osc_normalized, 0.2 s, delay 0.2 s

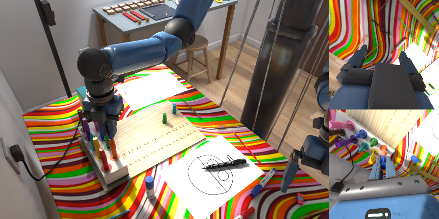R 644 -224 194, 0 0 -100, -47 88 0, 15. L 507 282 234, 34 9 -94, 26 -97 0, 94. Base. Camera 905 205 711, -57 -47 -67, -64 77 0

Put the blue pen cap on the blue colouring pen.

[-0.064, -0.233, -0.015, 0.027, 0.003, -0.001, 0.88, 0.000, 0.000, 0.000, 0.000, 0.000, 0.000, -1.00, 0.000, 0.000, 0.000]
